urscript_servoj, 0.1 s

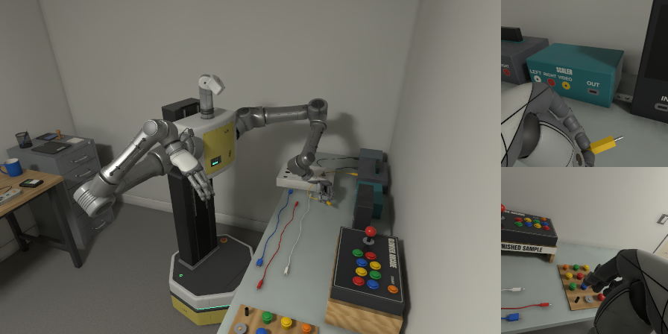R joints 4 84 49 132 -92 101 -121, 381 -382 333, 18 18 -97, 94 -33 12, 104, tips 9 -10 133, 25 112 135, 7 113 135, -11 113 131. L joints 87 57 -99 118 -140 80 -19, 615 197 47, 44 -29 -85, -55 -84 1, 0, tips 18 -40 123, 19 -58 124, 7 -49 68, -11 -47 60. Torso joints 643. Base. Camera 1080 -1024 904, -53 71 -47, 80 60 -1
servoj([0.0624, 1.4581, 0.8534, 2.2956, -1.6126, 1.7575, -2.1139]) # right
rq_move(0) # right
set_thumb([0.009, -0.010, 0.133]) # right
set_index([0.025, 0.112, 0.135]) # right
set_middle([0.007, 0.113, 0.135]) # right
set_ring([-0.011, 0.113, 0.131]) # right
servoj([1.5270, 0.9932, -1.7219, 2.0579, -2.4463, 1.3889, -0.3334]) # left
rq_move(255) # left
set_thumb([0.018, -0.040, 0.123]) # left
set_index([0.019, -0.058, 0.124]) # left
set_middle([0.007, -0.049, 0.068]) # left
set_ring([-0.011, -0.047, 0.060]) # left
set_torso([0.643])
set_base([0.000, 0.000, 0.0000])

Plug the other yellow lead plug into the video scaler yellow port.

servoj([0.0620, 1.4573, 0.8537, 2.2962, -1.6129, 1.7576, -2.1140]) # right
servoj([1.5147, 0.9746, -1.7005, 2.0180, -2.3819, 1.4906, -0.2542]) # left
rq_move(254) # left
set_thumb([0.019, -0.050, 0.119]) # left
set_index([0.021, -0.048, 0.119]) # left
set_middle([0.007, -0.049, 0.067]) # left
set_ring([-0.012, -0.046, 0.060]) # left
set_base([0.000, 0.000, 0.0001])
